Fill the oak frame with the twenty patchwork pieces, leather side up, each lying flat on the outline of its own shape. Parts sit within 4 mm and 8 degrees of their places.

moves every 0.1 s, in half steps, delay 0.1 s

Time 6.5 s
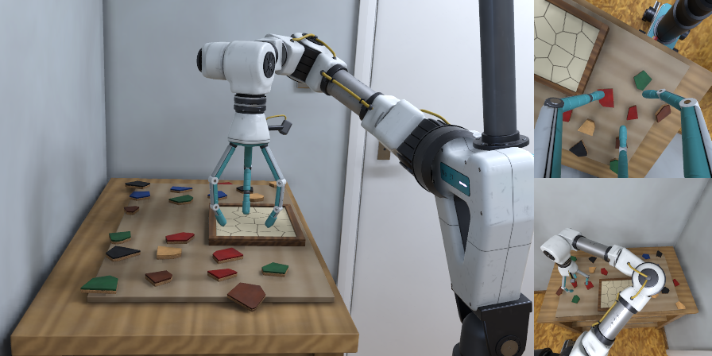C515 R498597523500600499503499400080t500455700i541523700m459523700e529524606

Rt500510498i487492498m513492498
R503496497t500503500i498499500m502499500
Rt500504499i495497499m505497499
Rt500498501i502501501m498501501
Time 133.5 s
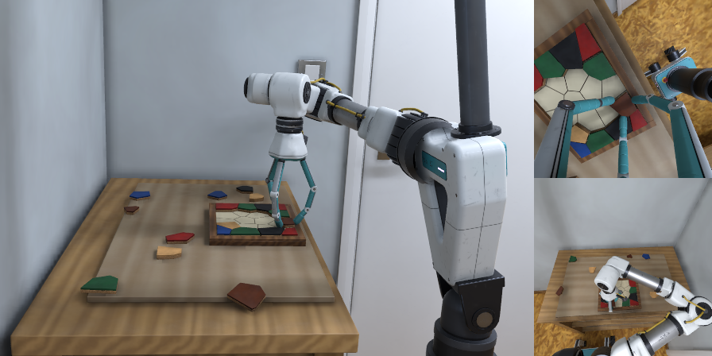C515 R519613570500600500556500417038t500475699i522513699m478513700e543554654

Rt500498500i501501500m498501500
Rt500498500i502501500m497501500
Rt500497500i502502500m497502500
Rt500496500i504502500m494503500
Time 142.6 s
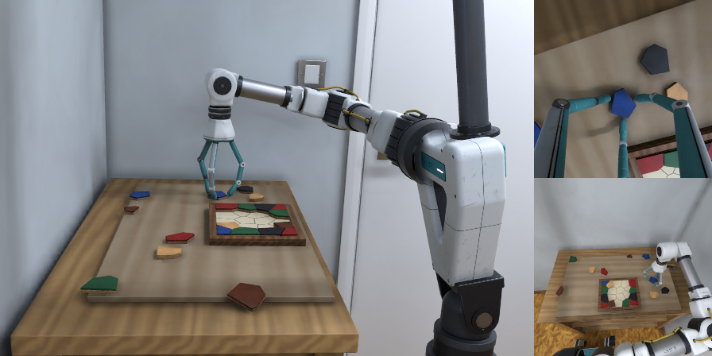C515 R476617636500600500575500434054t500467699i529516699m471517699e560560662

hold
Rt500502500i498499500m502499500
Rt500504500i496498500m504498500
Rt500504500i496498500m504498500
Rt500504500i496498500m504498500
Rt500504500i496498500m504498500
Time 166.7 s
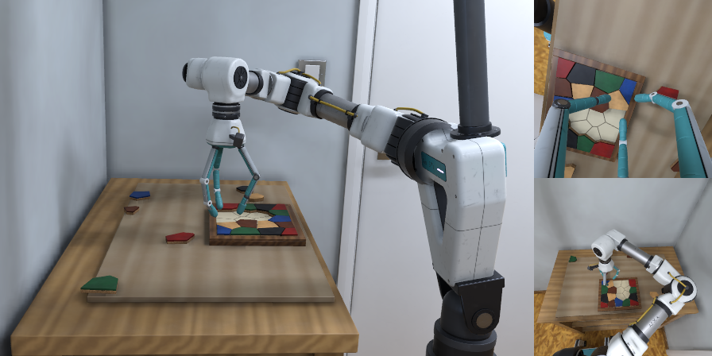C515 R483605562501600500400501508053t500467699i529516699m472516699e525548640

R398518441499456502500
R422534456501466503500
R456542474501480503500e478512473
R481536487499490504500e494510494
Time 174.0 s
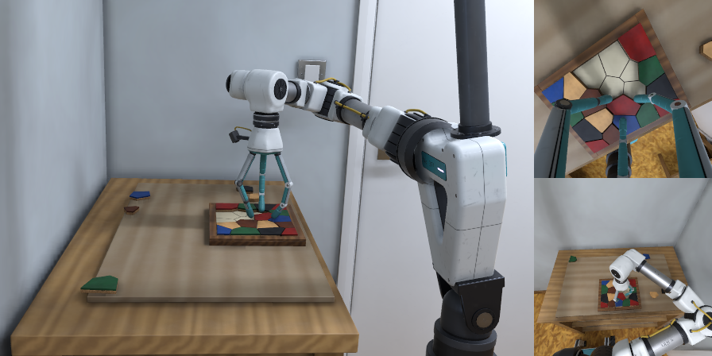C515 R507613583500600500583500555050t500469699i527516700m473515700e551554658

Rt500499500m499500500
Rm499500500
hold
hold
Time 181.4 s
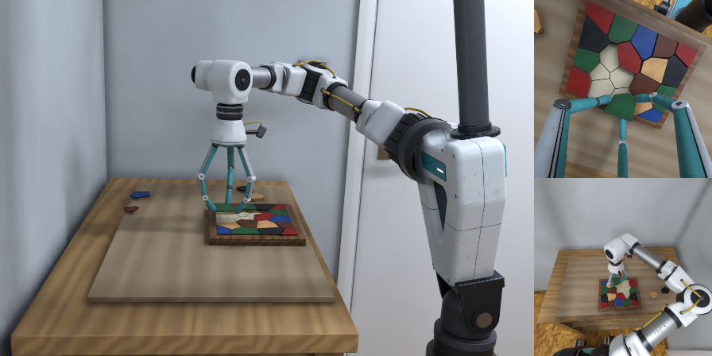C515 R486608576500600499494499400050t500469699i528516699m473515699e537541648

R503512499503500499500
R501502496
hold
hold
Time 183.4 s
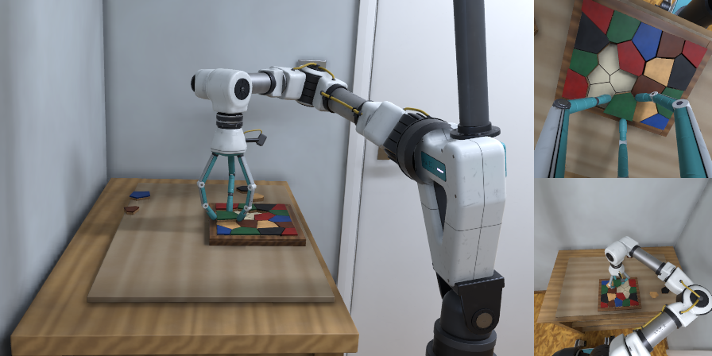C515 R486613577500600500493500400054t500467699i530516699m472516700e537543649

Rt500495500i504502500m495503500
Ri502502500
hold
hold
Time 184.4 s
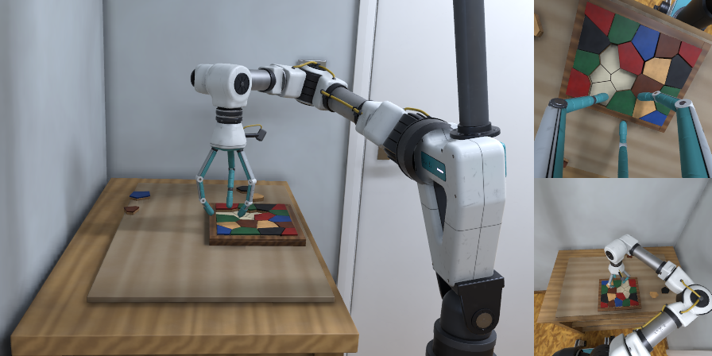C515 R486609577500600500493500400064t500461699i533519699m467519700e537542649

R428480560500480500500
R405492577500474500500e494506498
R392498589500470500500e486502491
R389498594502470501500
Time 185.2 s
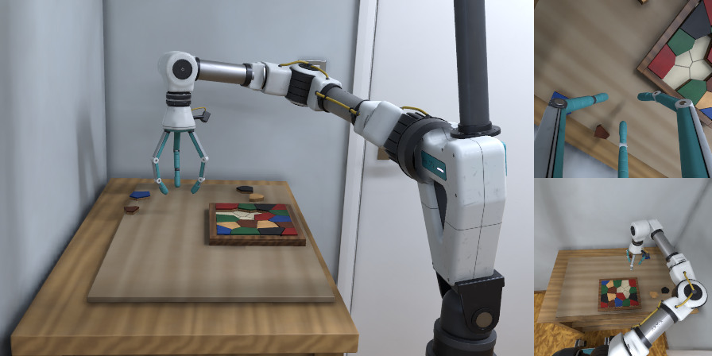C515 R452606605501600499525499403064t500461699i533519699m467519700e532543645

R387498592501468503500
R391500589503470503500
R408516576503474503500
R430534556503480503500
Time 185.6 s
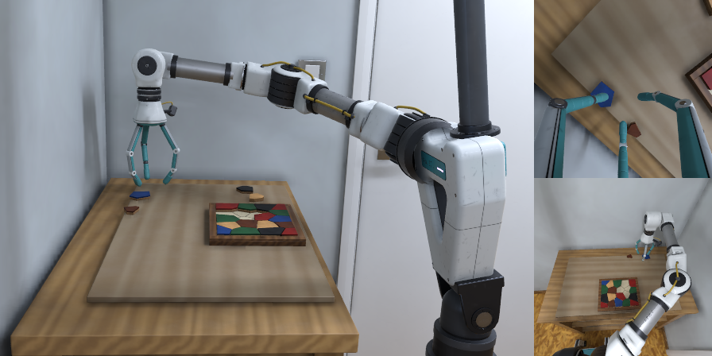C515 R431606622501600499543498410065t500461699i533519699m467519700e521543635

R461540533
R483534513
R497518501
R503506497
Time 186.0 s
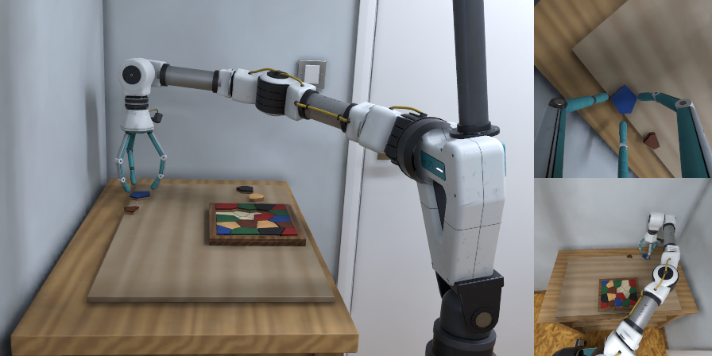C515 R424613628501600500549499413065t500461699i533519699m467519700e514547628

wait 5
R505496498
hold
hold
hold
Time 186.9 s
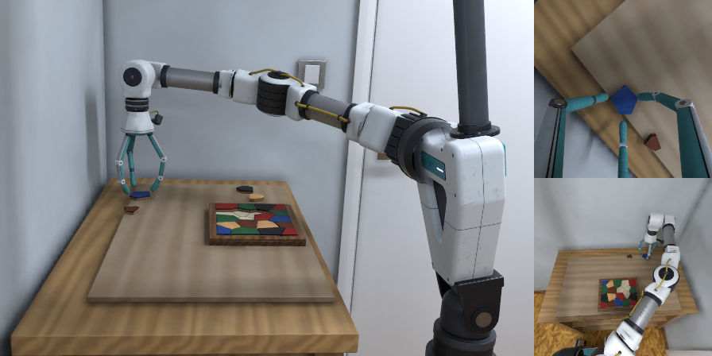C515 R424613628500600500549500413065t500461699i533519699m467519700e514547628

R507500498
R511506500
R511512500
R507516498
R503516497
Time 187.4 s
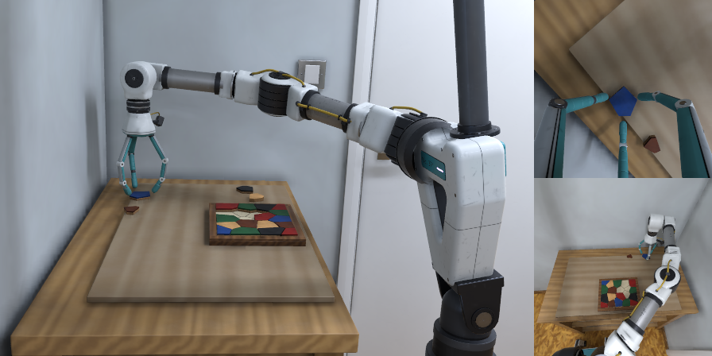C515 R425615628500600500549500413065t500461699i533519699m467519700e515548630

R503512497
hold
hold
R503498497
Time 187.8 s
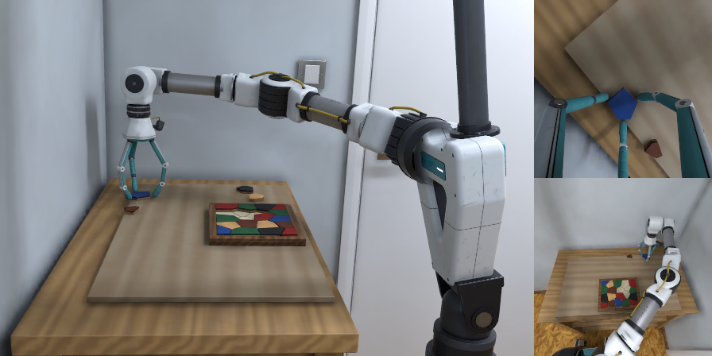C515 R425617628500600500549500413065t500461699i533519699m467519700e515549630

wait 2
Rt500503500i498499500m502498500
Rt500505500i496498500m504497500
Ri496498500m504497500
Rt500505500i496498500m505498500
Rt500505500i496497500m505498500
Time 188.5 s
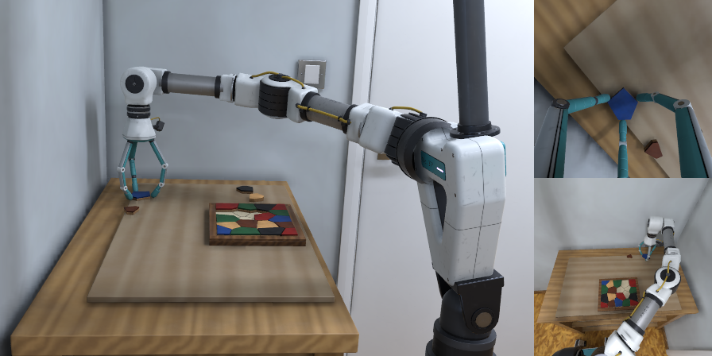C515 R425618628500600500549500413057t500465699i530518699m470517700e515549630

Rt500499500i500499500m501500500
Rt500503499i495497499m506496498
Rt500504499i494497499
R503492499t500505499i494498499m505496499
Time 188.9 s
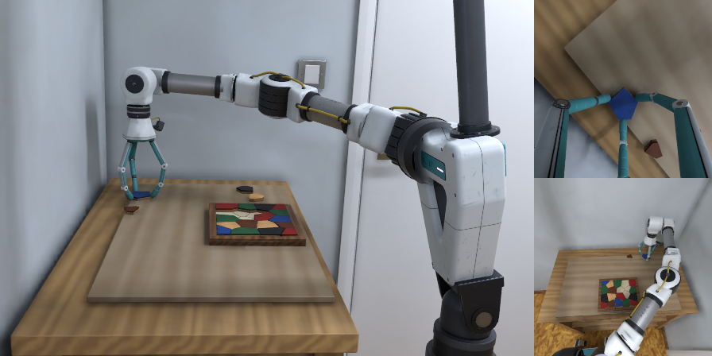C515 R425618628500600500549500413054t500466699i530516699m472517700e515549630

R504474499
R508454496500496500500
R525440483500486500500
R547438470500470500500i495497499
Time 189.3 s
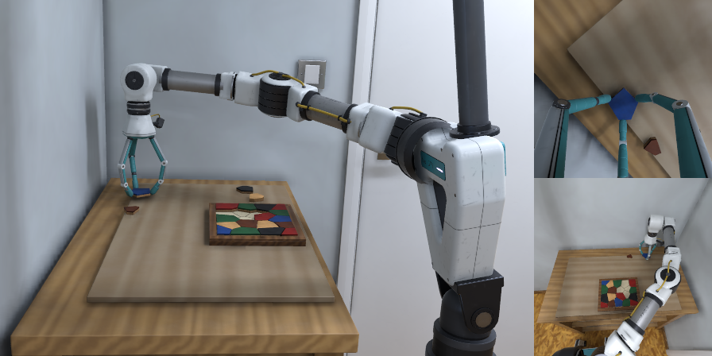C515 R425614628500600500549500413053t500467699i529517699m471516700e515548630

R576452452500450500500e552478552
R598470437500436500500e565486563
R612486427500426500500e570496567
R617490425498422499500
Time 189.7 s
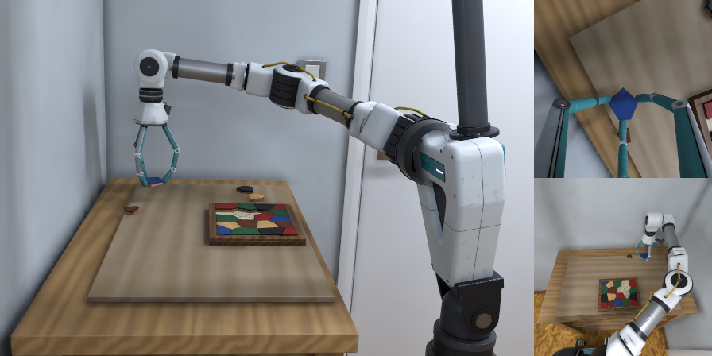C515 R436606621500600500570501429053t500467699i529517699m471516700e524543638

R619496425499420497500
R615500426499422497500
R615498426499422497500
R618496425499422497500
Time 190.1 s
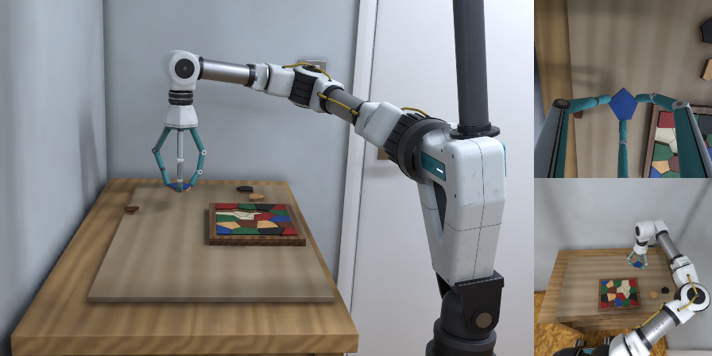C515 R456605608499600501595501470053t500467699i529517699m471516700e536544648

R618496425499420497500
R612500427499424497500
R596508438499436497500e524510515
R574518452499450497500e518506510
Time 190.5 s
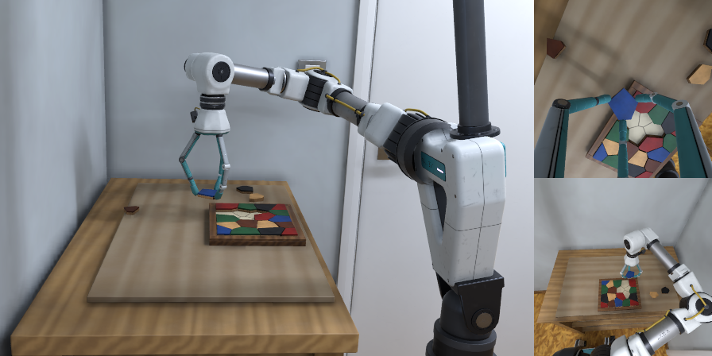C515 R477605595499600500598501519053t500467699i529517699m471516700e543547653

R544526471499470497500
R520528486
R506520496
hold
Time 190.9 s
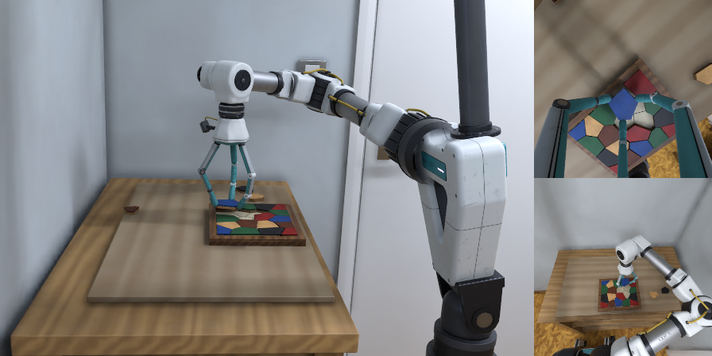C515 R486610589500600500591500541053t500467699i529517699m471516700e545548654

hold
hold
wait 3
R500498500
hold
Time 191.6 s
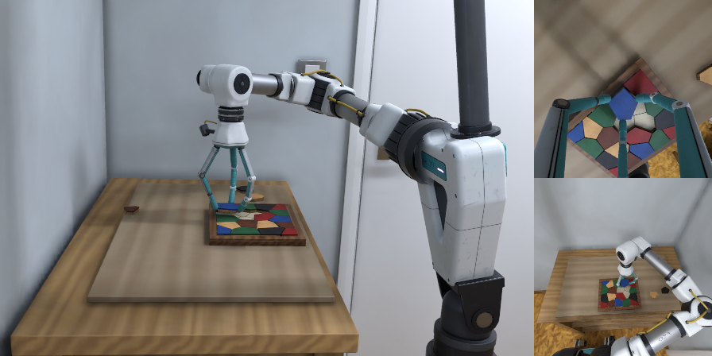C515 R486611589501600500591500540053t500467699i529517699m471516700e545549655

hold
hold
R503500499
R503504499499502502500
R503506499
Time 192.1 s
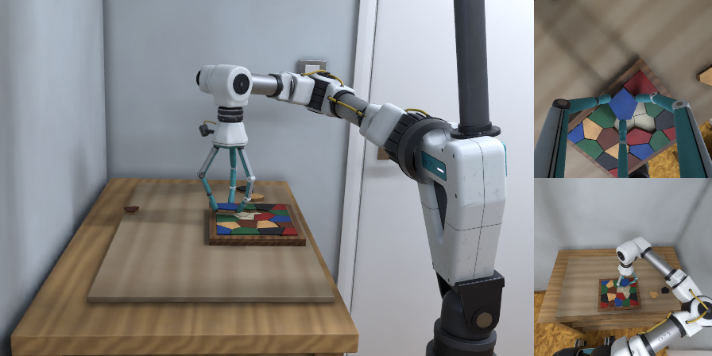C515 R486611589500600500591500540053t500467699i529517699m471516700e545549655

R503504497
R501502496
hold
R501498498
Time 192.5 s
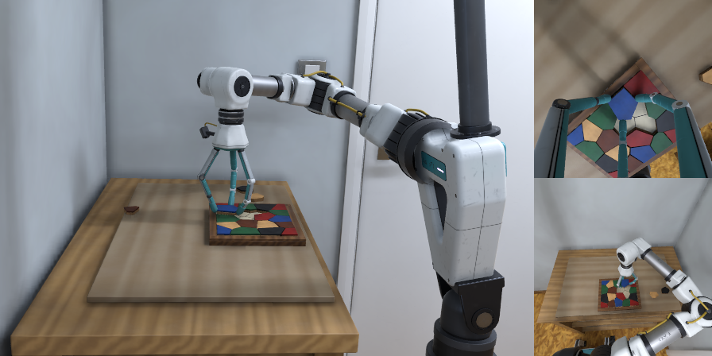C515 R486613589500600499592500540053t500467699i529517699m471516700e545549655

R498498499
hold
hold
hold
hold
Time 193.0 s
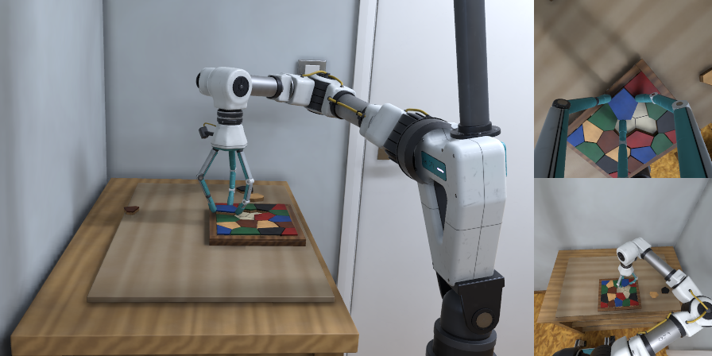C515 R485613589500600499592500540053t500467699i528517699m471516700e545549655

Rt500502500i498499500m503499500
Rt500501500i500500501m500500501
Rt500499500i501501500m499500500
Rt500498500i502501500m499500500
Rt500497500i502501500m498501499
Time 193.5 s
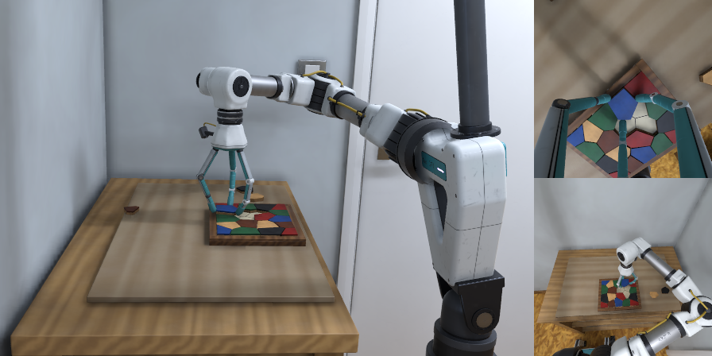C515 R485612589500600499592500540056t500466699i529517700m470517700e545549655

Rt500497500i503502500
Rt500496500i506503500m496503500
Ri506503500
Rt500498500i506502500m498502500
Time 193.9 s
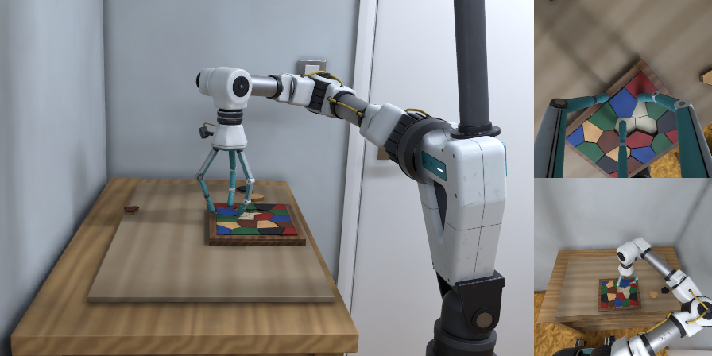C515 R485613589500600499592500540064t500462699i533520699m467519700e545549655

hold
Rt500499500
hold
Ri500500501
hold
Ri499500501
hold
R503488497t500505500i495498500m505497500
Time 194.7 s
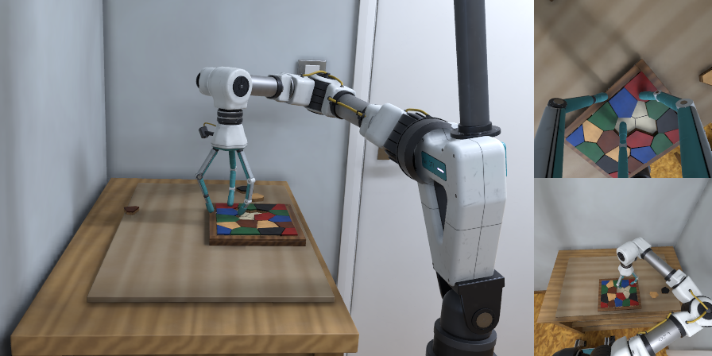C515 R485612589500600499592500540068t500460699i536521700m466520700e545549655

R503470497t500511501i490495500m510494500
R490458499500498500500t500512501i489494500m511494500
R467460503502494501500t500503499i495497499m505497499
R434472507502490501500t500514496i481489495m518489495
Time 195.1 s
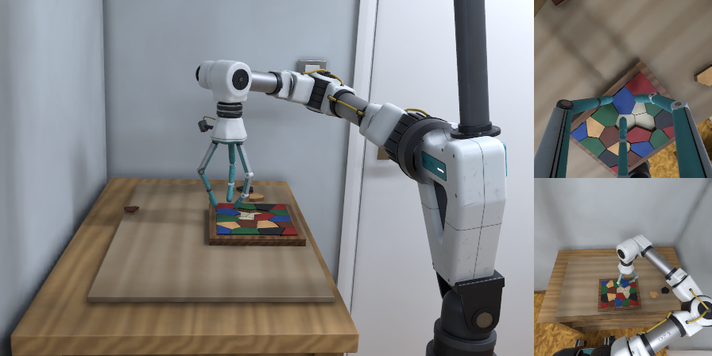C515 R484608589500600499591500540045t500472700i526515700m476514700e544548654

R401484510500484500500t500502500i498499500m501499500
R381494513500482500500t500511498i488493497m511493497e440482454
R371498516500480500500t500495502i506503502m493505502e433482449
R369498516501478503500e431484442
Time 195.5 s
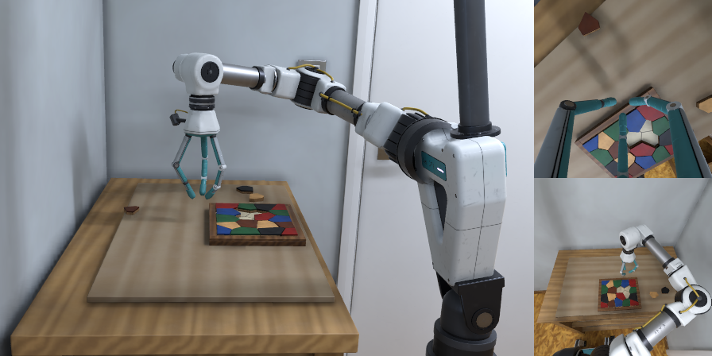C515 R467606591501600499587499549022t500481698i515509697m486508697e536545648

R369498516501478503500m492505502
R369498516501478503500
R368496515501478503500i501501500
R381508513501480504500
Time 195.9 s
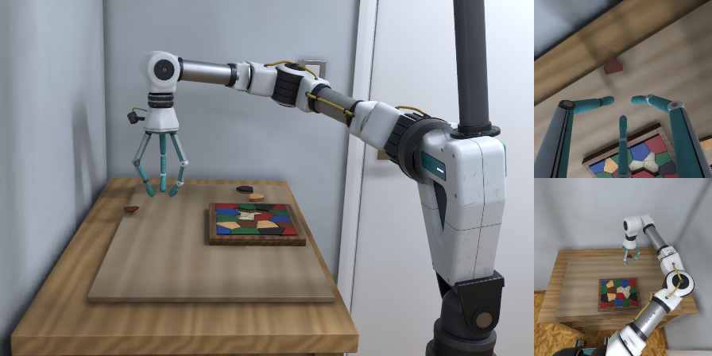C515 R443606594501600499580499560038t500474700i522512699m478513699e523542637

R406526509501484504500
R438540508501490503500
R469538504
R491528501501498503500
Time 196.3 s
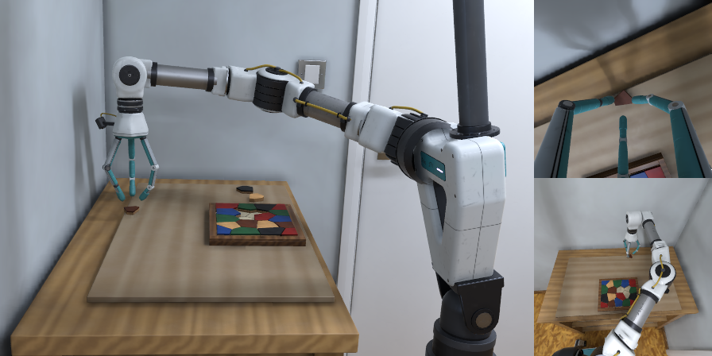C515 R426611597501600499574499567039t500474700i522513699m478513699e512545624

hold
hold
hold
hold
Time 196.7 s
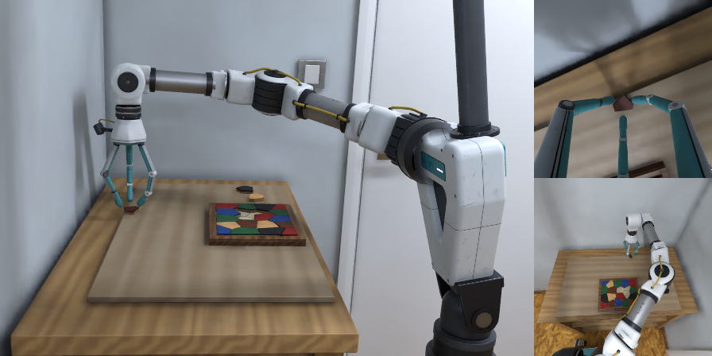C515 R425614597500600500574500568039t500474700i522513699m478513699e511546624

hold
R503496497
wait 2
R507500498
R508504501
R508512501
R504516499
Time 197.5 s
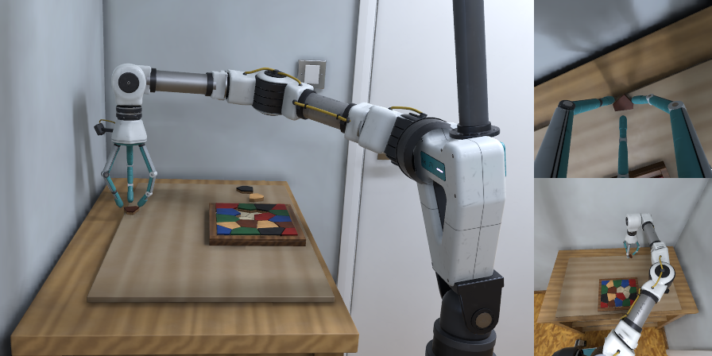C515 R426614597500600500574500568039t500474700i522513699m478513699e512546625

R503516499
R503512499
hold
R503500497
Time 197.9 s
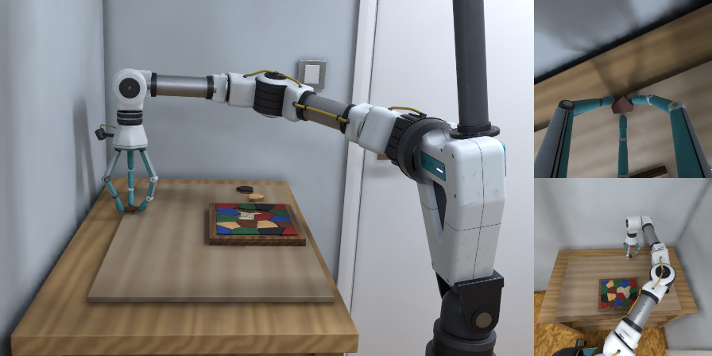C515 R426617597500600500574500568039t500474700i522513699m478513699e512548625

hold
hold
Rt500506500i496498500m503498500
R503498499
Rt500506500i496498500m503498500
